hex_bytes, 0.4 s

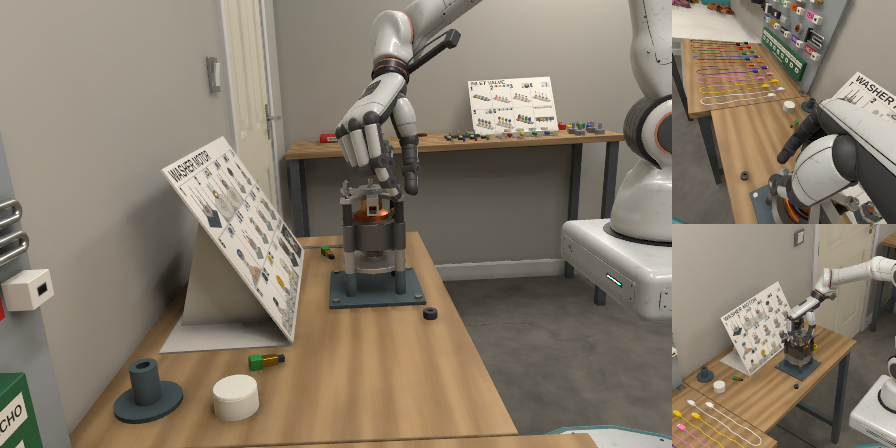R 95 169 823, 24 94 -24, -71 0 -70, 8, tips 20 45 177, 22 86 178, 9 62 106, -14 57 94, -31 56 84. Base. Camera 1165, -2 27 96, 100 6 0

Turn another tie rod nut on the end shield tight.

6BE85A784800800800F447F87F87FD8008008008008008008008008008008008007FE802804
